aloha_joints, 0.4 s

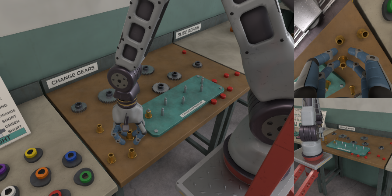R joints -32 25 135 1 20 -20, 584 206 49, 0 1 -100, 63 78 1, 25, tips 18 -21 147, 18 20 147, -18 15 146, -18 -15 146. Torso joints 450. Base. Camera 169 477 608, 60 -50 -62, -64 -76 0
[-0.566, 0.429, 2.359, 0.017, 0.347, -0.342, 0.20, 0.018, -0.021, 0.147, 0.018, 0.020, 0.147, -0.018, 0.015, 0.146, -0.018, -0.015, 0.146, 0.450, 0.000, 0.000, 0.000]

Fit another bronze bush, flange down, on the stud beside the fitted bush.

[-0.447, 0.316, 2.403, 0.011, 0.420, -0.655, 0.20, 0.018, -0.020, 0.147, 0.018, 0.020, 0.147, -0.018, 0.009, 0.144, -0.018, -0.009, 0.144, 0.450, 0.000, 0.000, 0.000]
